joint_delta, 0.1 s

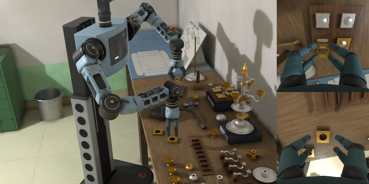R joints 43 33 -61 99 52 -94 127, 443 -128 65, 0 0 -100, 29 -96 0, 60, tips 19 -38 131, 19 38 131, -19 38 131, -19 -38 131. L joints 53 103 -88 124 76 -57 39, 285 426 82, 0 0 -100, -97 -23 0, 29, tips 19 23 130, 19 -22 130, -19 -22 131, -19 22 130. Torso joints 725. Base. Camera 898 -1430 967, -39 81 -45, 91 41 -6

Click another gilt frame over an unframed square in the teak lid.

R500500500499500500500499t500500500i500500500m500500500r500500500 L486473485477479523514485t500472487i500541475m500541475r500459476 B500500500
